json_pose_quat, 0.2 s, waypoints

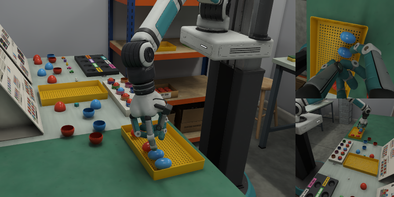R 520 526 66, -18 15 -97, 75 -62 -24, 20, tips 0 29 98, 31 -10 146, 5 -12 114, -6 -11 115, -31 -10 147. Camera 815 1249 527, -32 -86 -39, -94 33 5
{"arm": {"position": [0.520, 0.526, 0.066], "rotation": [0.109, -0.898, -0.423, 0.051], "gripper": 0.020, "thumb": [0.000, 0.029, 0.098], "index": [0.031, -0.010, 0.146], "middle": [0.005, -0.012, 0.114], "ring": [-0.006, -0.011, 0.115], "little": [-0.031, -0.010, 0.147]}}

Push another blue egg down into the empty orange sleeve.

{"arm": {"position": [0.521, 0.525, 0.067], "rotation": [0.111, -0.898, -0.422, 0.051], "gripper": 0.022, "thumb": [0.000, 0.028, 0.100], "middle": [-0.008, -0.013, 0.102], "ring": [0.008, -0.013, 0.103]}}
